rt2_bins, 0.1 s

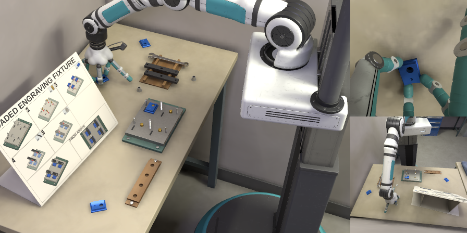R 719 -218 16, 0 0 -100, 35 93 0, 42, tips 0 -29 147, 111 -36 131, 17 23 147, -17 23 147, -108 -35 134. Base. Camera 157 1304 1364, 12 -70 -70, -98 -18 1

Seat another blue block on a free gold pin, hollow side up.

0 128 128 128 128 128 128 216 128 130 126 125 129 131 127 126 126 129 127 126 131 129 131 128 128 128
